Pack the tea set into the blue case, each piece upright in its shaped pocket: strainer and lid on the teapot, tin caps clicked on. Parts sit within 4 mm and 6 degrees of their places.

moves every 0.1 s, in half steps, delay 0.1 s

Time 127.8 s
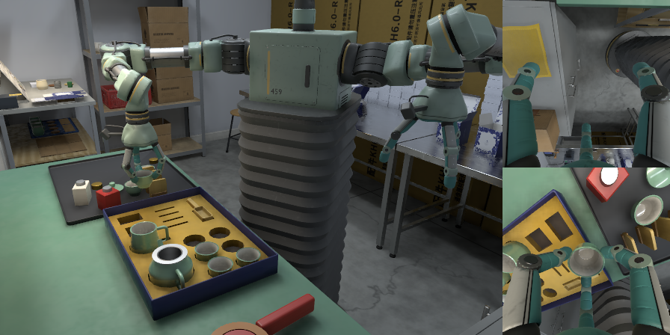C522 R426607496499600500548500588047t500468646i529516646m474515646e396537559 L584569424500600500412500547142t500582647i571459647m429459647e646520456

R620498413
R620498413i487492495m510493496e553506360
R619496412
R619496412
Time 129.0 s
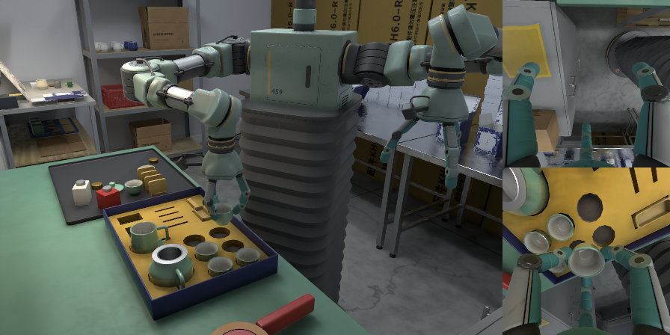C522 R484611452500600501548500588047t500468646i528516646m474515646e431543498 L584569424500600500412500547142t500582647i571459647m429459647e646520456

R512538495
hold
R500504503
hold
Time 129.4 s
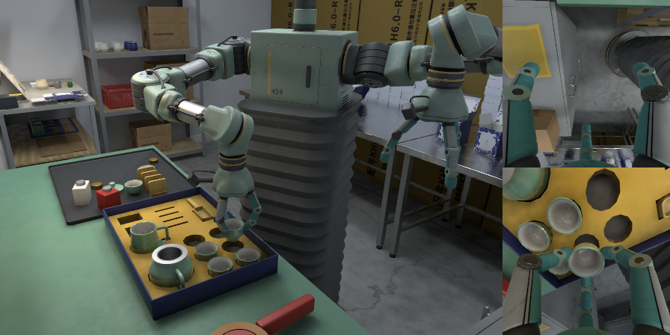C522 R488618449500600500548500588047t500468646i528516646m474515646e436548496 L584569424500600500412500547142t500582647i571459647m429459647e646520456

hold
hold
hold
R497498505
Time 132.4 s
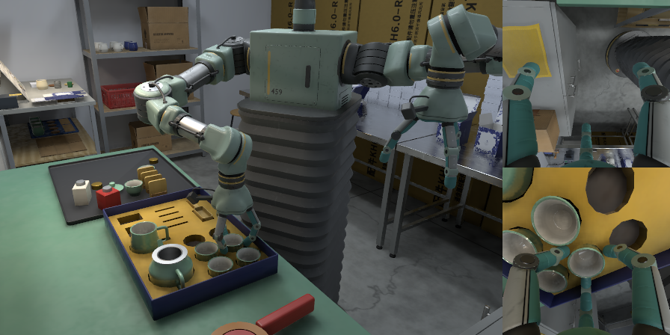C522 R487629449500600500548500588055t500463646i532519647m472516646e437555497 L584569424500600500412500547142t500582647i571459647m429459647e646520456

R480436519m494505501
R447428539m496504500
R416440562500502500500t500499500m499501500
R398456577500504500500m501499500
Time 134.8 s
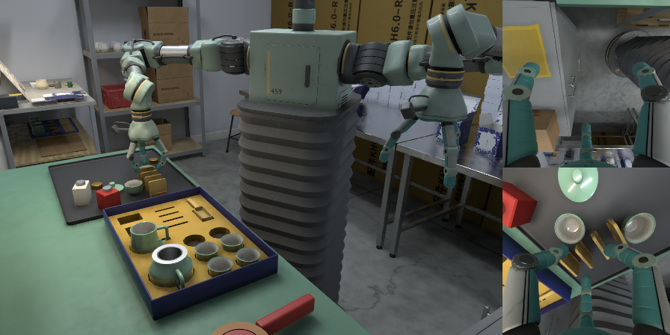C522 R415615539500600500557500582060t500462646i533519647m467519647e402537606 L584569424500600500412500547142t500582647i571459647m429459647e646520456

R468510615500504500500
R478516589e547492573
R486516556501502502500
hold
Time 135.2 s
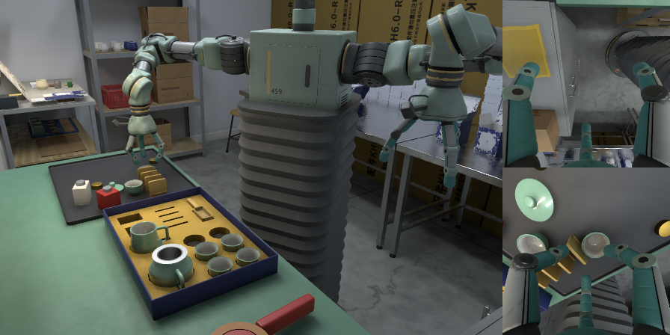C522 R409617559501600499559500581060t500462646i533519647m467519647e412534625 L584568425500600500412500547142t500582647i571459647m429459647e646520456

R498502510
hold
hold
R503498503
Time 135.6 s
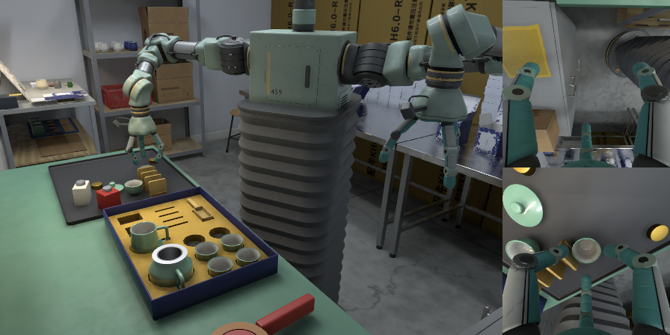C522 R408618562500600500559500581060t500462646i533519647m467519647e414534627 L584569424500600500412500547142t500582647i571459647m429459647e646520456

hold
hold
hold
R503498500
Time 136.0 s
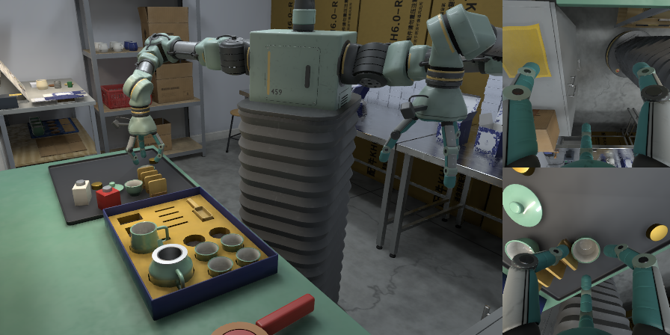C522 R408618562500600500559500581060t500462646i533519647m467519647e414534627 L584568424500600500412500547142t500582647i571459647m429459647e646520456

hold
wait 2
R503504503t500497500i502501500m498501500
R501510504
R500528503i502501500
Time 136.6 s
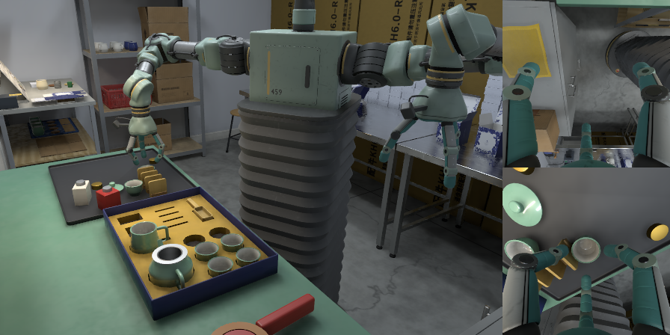C522 R409619562500600500559500581062t500461646i534520646m466519647e414534627 L584569424500600500412500547142t500582647i571459647m429459647e646520456

R500540503
R501548502
R501544502
R501530502
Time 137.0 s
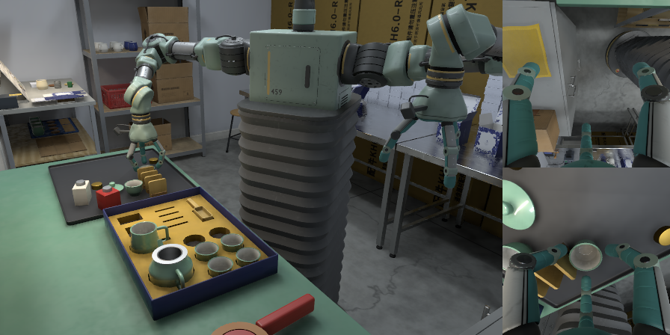C522 R408625562500600500559500581065t500459646i535520646m465520647e413535625 L584569424500600500412500547142t500582647i571459647m429459647e646520456

hold
hold
hold
hold
Rt500505500i496498500m504498500
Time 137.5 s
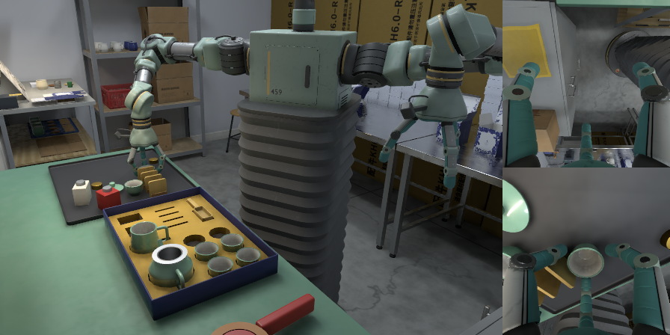C522 R408628562500600500559500581065t500459646i535520646m465520647e411535624 L584569424500600500412500547142t500582647i571459647m429459647e646520456

hold
Ri496498500m504498500
Rt500505500i496497500m504498500
Ri496497500m504497500
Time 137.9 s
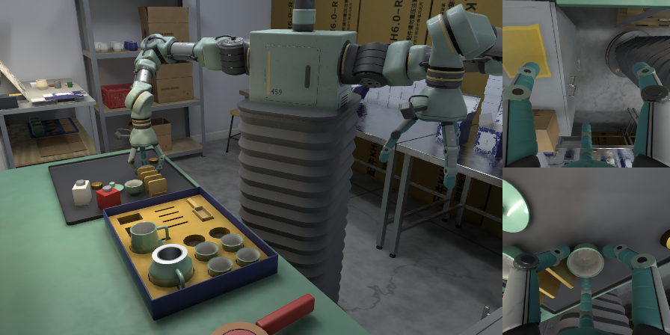C522 R408628562500600500559500581056t500464646i532518646m469518647e411535624 L584569424500600500412500547142t500582647i571459647m429459647e646520456

Rt500504500i496497500m504497500
Rt500505500i496498500m504498500
Rt500501500i498499500m502499500
Rt500505498i493496497m507496497
Rt500509497i487493495m513493495
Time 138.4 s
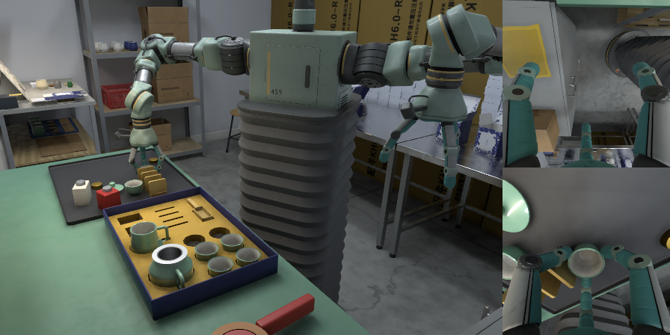C522 R408628562500600500559500581050t500467647i529517647m472516647e411535624 L584569424500600500412500547142t500582647i571459647m429459647e646520456

R501490502t500511496i486492494m514492494
R501476502i487492495m513493495
R501452502
R501424502
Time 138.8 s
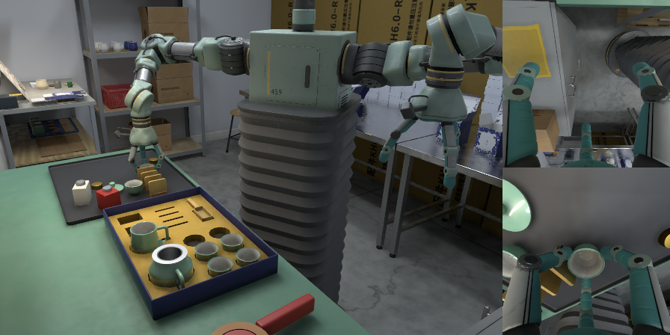C522 R408627562500600500559500581047t500468646i527516646m473516646e412535624 L584569424500600500412500547142t500582647i571459647m429459647e646520456

R507408481
R518408446500502500500
R528426409
R536454381500504500500
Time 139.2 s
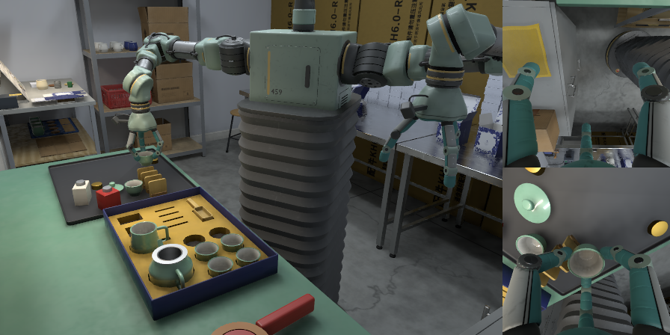C522 R410613557500600500559500580047t500468646i527516646m473516646e413534626 L584568425500600500412500547142t500582647i571459647m429459647e646520456

R545478366500504500500
R551494361500506500500e428520344
R560500362e439518332
R566502367500504500500e450510331
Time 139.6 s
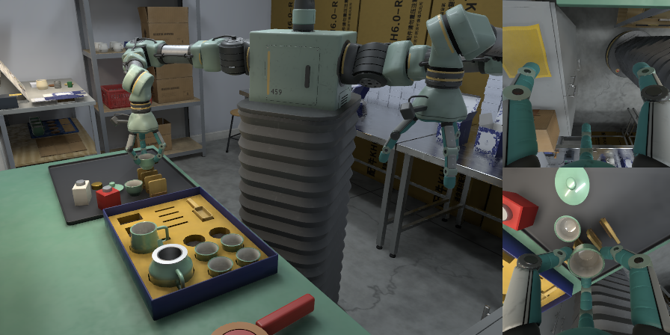C522 R417609536500600500561500579047t500468646i527516646m473516646e402537606 L584569424500600500412500547142t500582647i571459647m429459647e646520456

R573506372500504500500
R577506374500504500500
R581506375497506500500
R585506377
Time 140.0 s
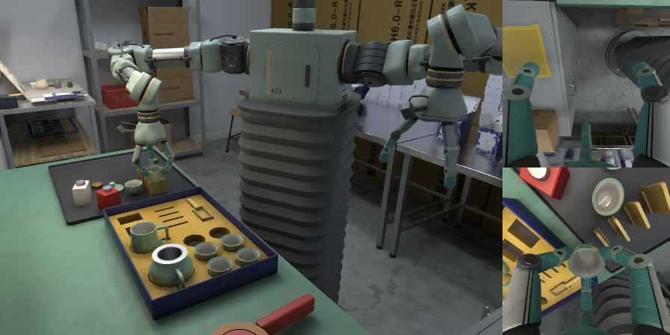C522 R426611517500600501563499578047t500468646i527516646m473516646e395539578 L584569424500600500412500547142t500582647i571459647m429459647e646520456

R592506382497504500500
R597506385500504500500
R602506392500504500500
R605506395500506500500
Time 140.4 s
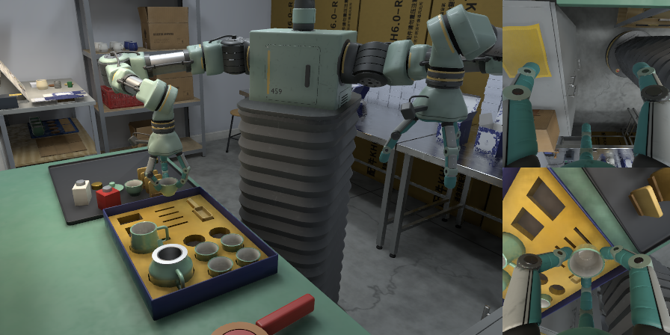C522 R443612494500600500565500576047t500468646i527516646m473516646e397543551 L584569424500600500412500547142t500582647i571459647m429459647e646520456

R609506399
R613508404497504500500e574516361
R615512410499504498500e580518371
R616514417499504498500
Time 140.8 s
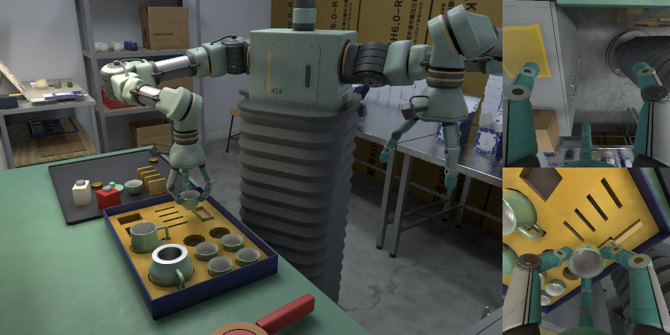C522 R458613479500600501567500574047t500468646i527516646m473516646e407547527 L584569424500600500412500547142t500582647i571459647m429459647e646520456

R603518430499504498500
R580522449
R551520471i488491496m512492496
hold
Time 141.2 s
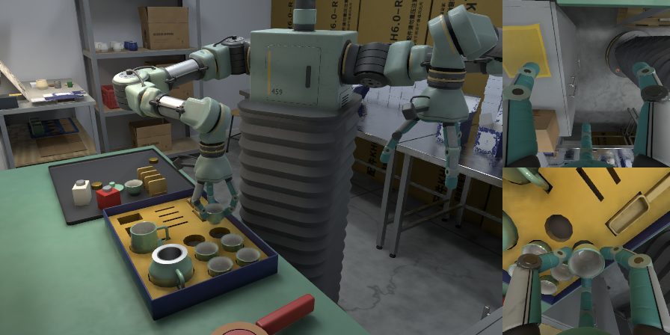C522 R477617466500600501569500573047t500468646i527516646m473516646e420550510 L584569424500600500412500547142t500582647i571459647m429459647e646520456

R509504498
hold
hold
hold
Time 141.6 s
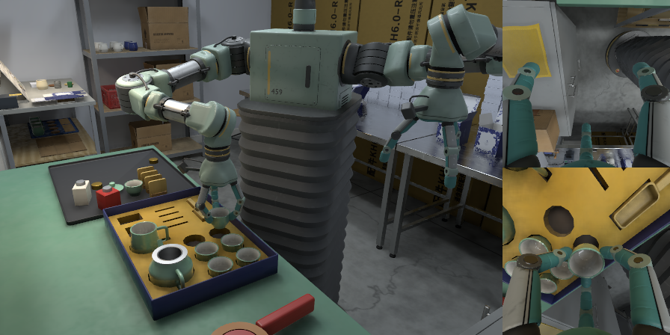C522 R479619465500600500569500573047t500468646i528515646m473515646e423552507 L584569424500600500412500547142t500582647i571459647m429459647e646520456

hold
hold
R497496503
R495496504
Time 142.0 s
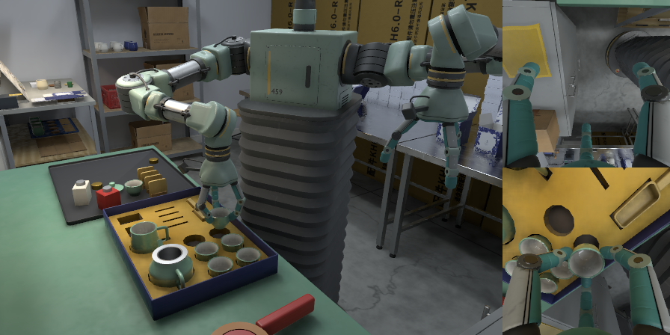C522 R479619464500600500569500573047t500468646i528515646m473515646e423552507 L584569424500600500412500547142t500582647i571459647m429459647e646520456

hold
hold
hold
R500512503
R500528503
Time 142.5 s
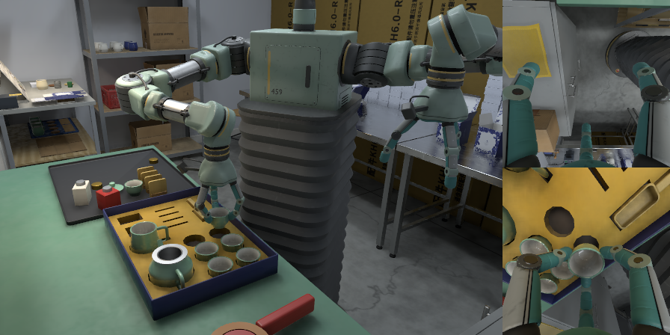C522 R478618465500600500569500573047t500468646i528515646m473515646e423552507 L584569424500600500412500547142t500582647i571459647m429459647e646520456

R501542504
R500544503
R500540503
R500532503498502501500
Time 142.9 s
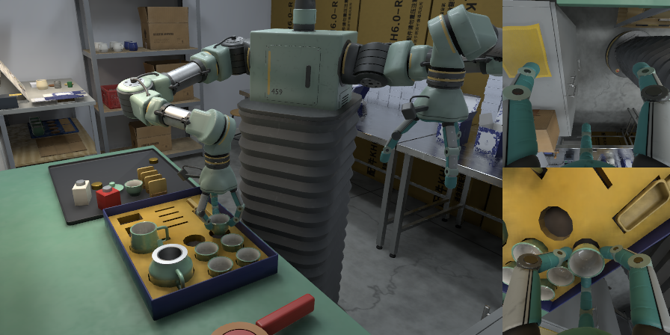C522 R478623465500600500569500573047t500468646i528515646m473515646e423555508 L584569424500600500412500547142t500582647i571459647m429459647e646520456

R500520503
hold
R500502503500500500500
hold
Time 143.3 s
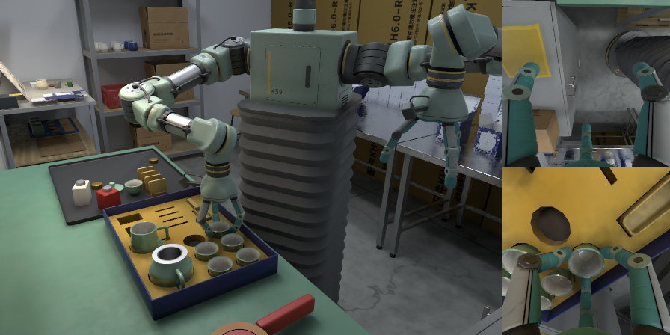C522 R479629465500600500569500572047t500468646i528515646m473515646e424558508 L584569424500600500412500547142t500582647i571459647m429459647e646520456

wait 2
Rt500506498i493496498m506496498
Rt500501500i499500500m501500500
Rt500499500i501501500m499501500
Rt500497500i502501500m498501500
Rt500496500i503502500m497502500
Ri503501500m497502500
Ri503502500m497502500
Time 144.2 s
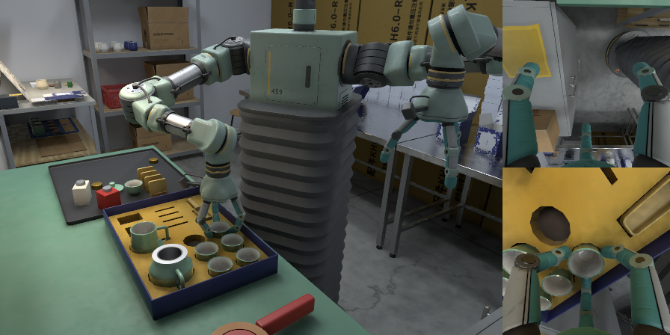C522 R479629465500600500569500572053t500464646i530517646m471517646e424558508 L584569424500600500412500547142t500582647i571459647m429459647e646520456

Rt500499500m497502500
R498482504t500499500
R497456505i501501500
R480434519500494500500
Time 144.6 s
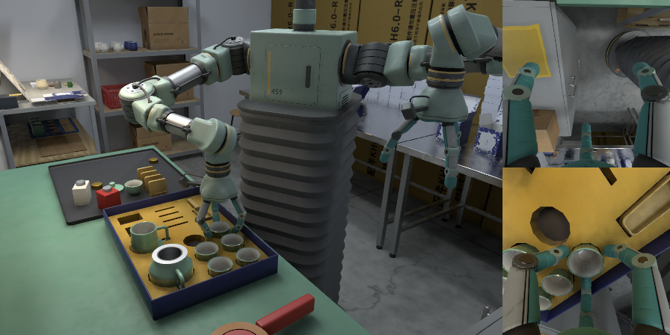C522 R479628465500600500569500572059t500462646i533518646m467519646e424558508 L584569424500600500412500547142t500582647i571459647m429459647e646520456

R453426544500484500500
R425436570500472500500
R405454589500466500500
R396472600500462500500
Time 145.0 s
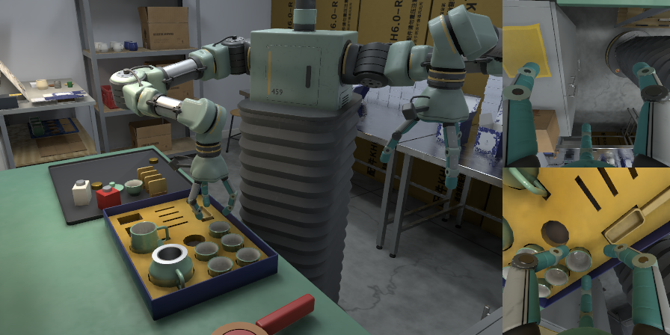C522 R471617471500600500562500579060t500462646i533519646m467519646e417550513 L584569424500600500412500547142t500582647i571459647m429459647e646520456

R393486602500460500500
R391492601502460499500
R393496600502460499500
R393498600500460500500
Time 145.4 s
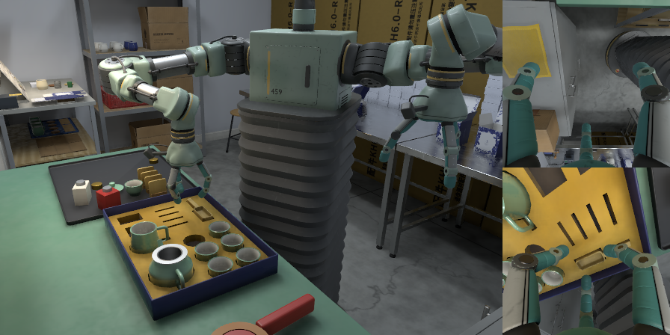C522 R453615487500600499543500590060t500462646i533519646m467519646e404544532 L584569424500600500412500547142t500582647i571459647m429459647e646520456

R393498602501460502500
R393498602501460502500
R391498604501462502500
R391498601500462500500
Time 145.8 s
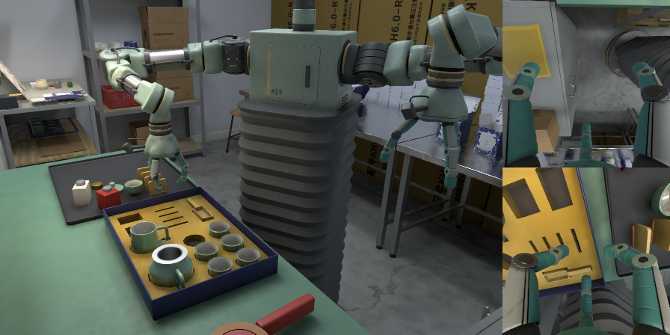C522 R435615503500600500521500598060t500462646i533519646m467519646e396540556 L584569424500600500412500547142t500582647i571459647m429459647e646520456

R391500601500460500500
R393502600500460500500
R396506597500462500500
R410512585500466500500
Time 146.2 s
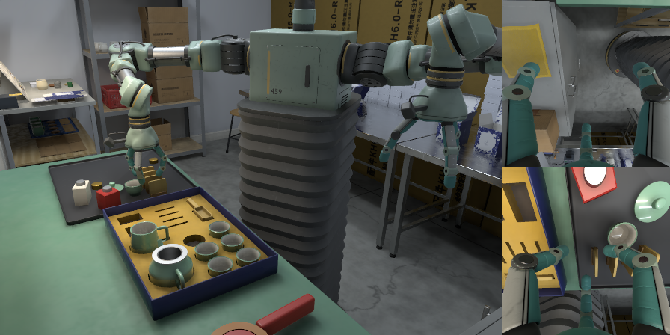C522 R417615519500600500500500600060t500462646i533519646m467519646e395538581 L584569424500600500412500547142t500582647i571459647m429459647e646520456

R433518566501474502500
R458516543501482502500
R479510522
R492504509
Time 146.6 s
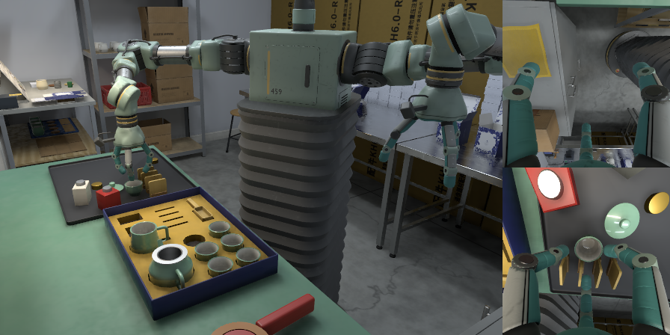C522 R406618530500600500485500599060t500462646i533519646m467519646e398538596 L584568424500600500412500547142t500582647i571459647m429459647e646520456

hold
hold
hold
hold
hold
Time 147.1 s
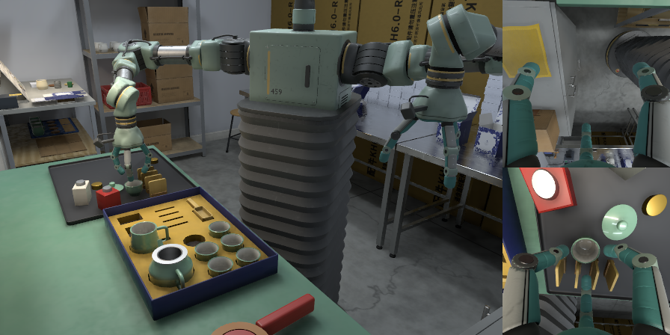C522 R406619530500600500485500599060t500462646i533519646m467519646e399538597 L584569424500600500412500547142t500582647i571459647m429459647e646520456

hold
R503498500
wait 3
R501502502t500497500i502502500m497501500
R501508502
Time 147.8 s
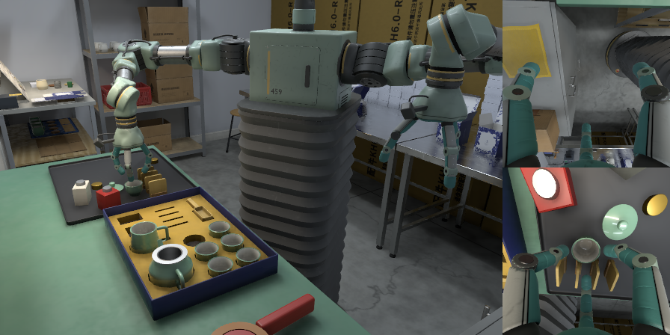C522 R406619530500600500485500599060t500462646i533519646m467519646e399538597 L584569424500600500412500547142t500582647i571459647m429459647e646520456

R501526502
R501540502
R501548502
R501544502
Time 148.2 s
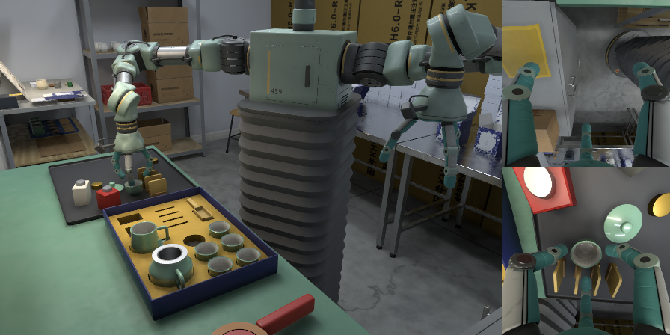C522 R406623530500600500485500599065t500459646i535521646m464520646e398538595 L584569424500600500412500547142t500582647i571459647m429459647e646520456

R501530502
hold
hold
hold
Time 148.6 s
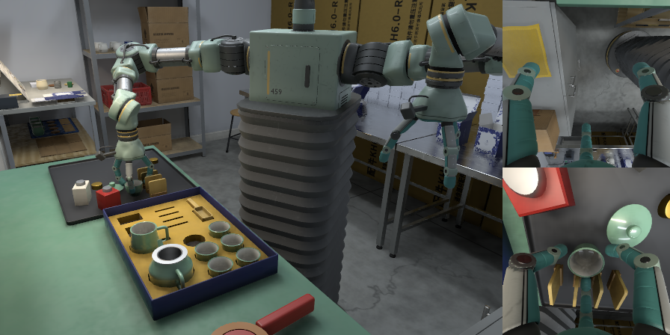C522 R406628530500600500485500599065t500459646i535521646m464520646e398540593 L584569424500600500412500547142t500582647i571459647m429459647e646520456

hold
Rt500504500i496497500m504498500
hold
Rt500504500
Rt500504500i496498500m504498500
Rt500504500i496498500m504498500
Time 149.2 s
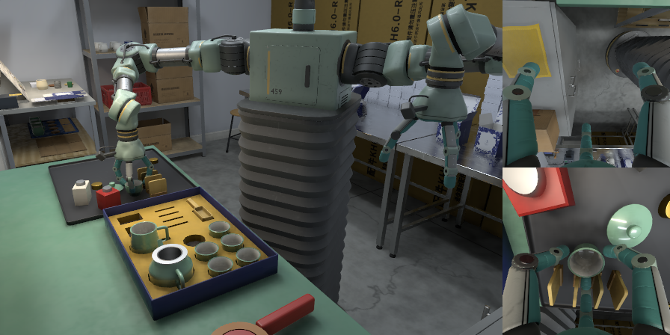C522 R406628530500600500485500599058t500463646i532518646m467518646e398540593 L584569424500600500412500547142t500582647i571459647m429459647e646520456

Rt500504500i496498500
Rt500504500i496498500m504498500
Rt500504500i501500500
Rt500501500i498498500m502499500
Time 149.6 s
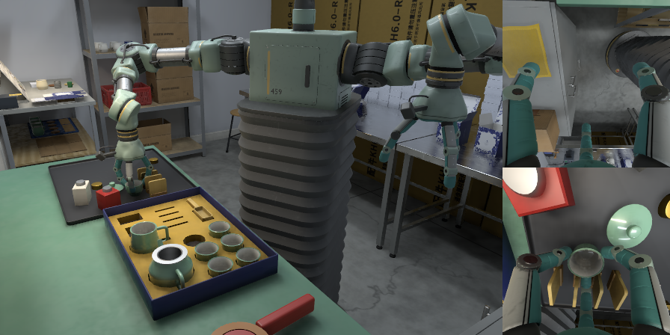C522 R406628530500600500485500599050t500467646i529517647m471517646e398540594 L584569424500600500412500547142t500582647i571459647m429459647e646520456

Rt500505498i492495497m507496498
Rt500509497i485492495m512493496
Rt500511497i485492495m513492495
R501490502t500510497m513493495
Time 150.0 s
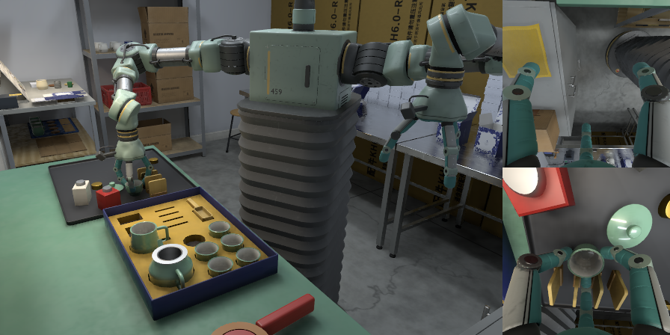C522 R406628530500600500485500599048t500468646i527516646m472516646e398540594 L584569424500600500412500547142t500582647i571459647m429459647e646520456

R501476502
R503450500
R503422500
R516408482500506500500e497476497
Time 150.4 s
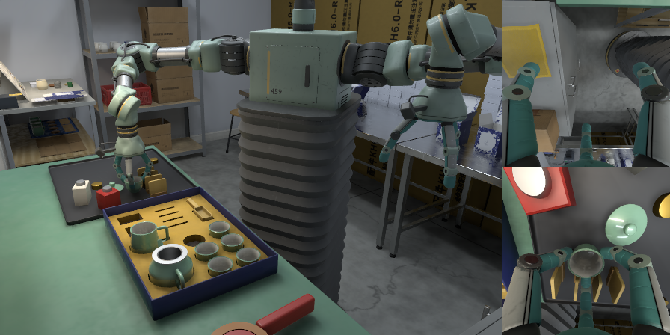C522 R406624530500600500485500599047t500469646i527516646m472516646e398539595 L584569424500600500412500547142t500582647i571459647m429459647e646520456

R538408452500516500500e488476458
R563426419500524500500e478480411
R580450399500530500500e479486377
R590470389500534500500e482492356
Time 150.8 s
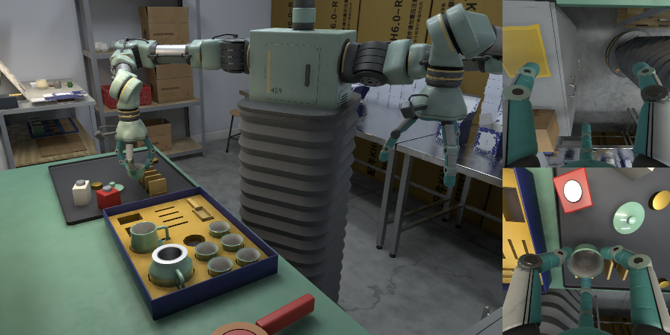C522 R412611521500600500493500600047t500469646i527516646m472516646e397536591 L584568425500600500412500547142t500582647i571459647m429459647e646520456

R592482385500536500500e490494344
R593488384500536500500e500500341
R594492385500536500500
R594496385499536498500
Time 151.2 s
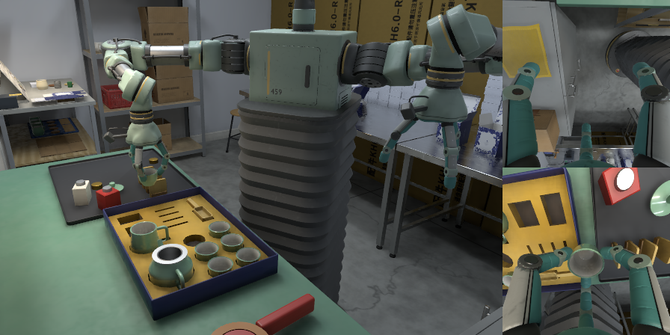C522 R427608502500600500513500599047t500469646i527516646m472516646e395535567 L584569424500600500412500547142t500582647i571459647m429459647e646520456

R594496385499536498500
R593496384499536498500
R593496384500536500500
R593498384498536501500
